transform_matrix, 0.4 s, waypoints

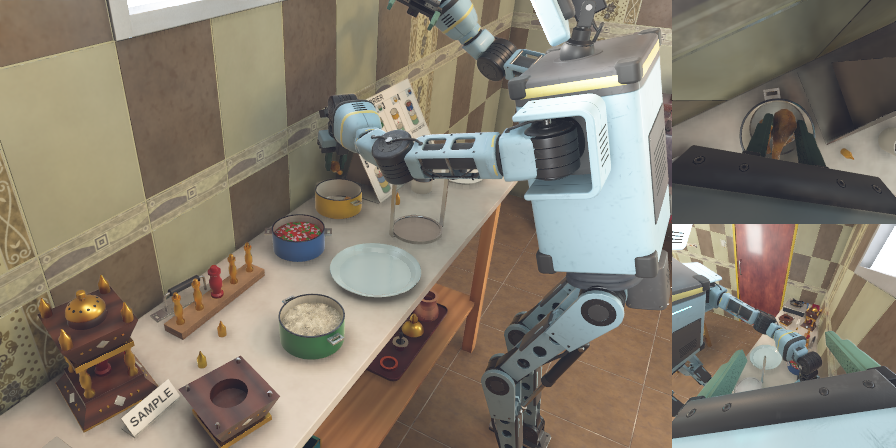R 529 -108 546, -21 94 -27, 87 31 40, 110. L 667 51 132, 24 -18 -95, -62 -79 -1, 32. Base. Camera -143 1324 846, 46 -72 -52, -84 -54 0
right matrix: -0.455 0.865 -0.211 0.529 0.146 0.306 0.941 -0.108 0.878 0.397 -0.266 0.546; gripper: 0.110
left matrix: 0.749 -0.617 0.242 0.667 -0.589 -0.787 -0.183 0.051 0.303 -0.006 -0.953 0.132; gripper: 0.032
base: 0.000 0.000 0.000

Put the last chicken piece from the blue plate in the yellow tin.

right matrix: -0.455 0.865 -0.211 0.529 0.146 0.306 0.941 -0.108 0.879 0.397 -0.265 0.546
left matrix: 0.750 -0.616 0.241 0.669 -0.588 -0.788 -0.182 0.050 0.302 -0.005 -0.953 0.082; gripper: 0.031
